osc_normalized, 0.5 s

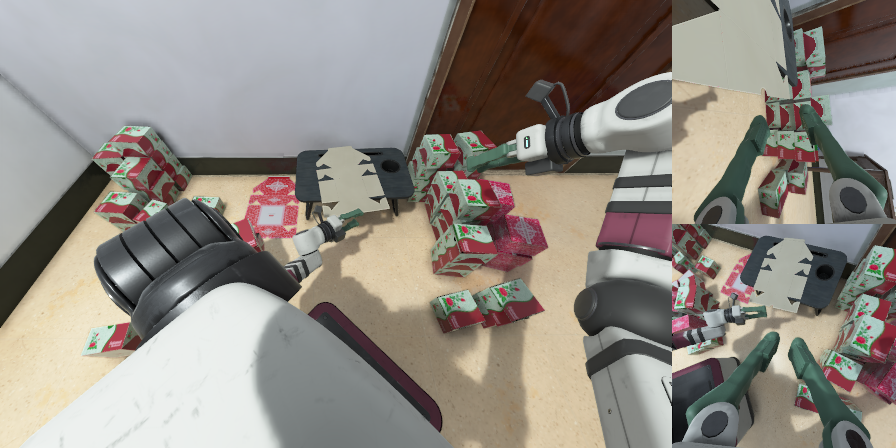R 556 72 567, 9 61 -79, 80 -51 -31, 14. L 480 300 230, 95 -18 -25, 25 -4 97, 40. Camera 102 48 879, 40 37 -84, 68 -74 0

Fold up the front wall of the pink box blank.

[0.007, 0.011, 0.007, 0.023, 0.039, -0.079, 0.72, 0.001, 0.019, -0.092, -0.005, -0.010, 0.011, 0.21]
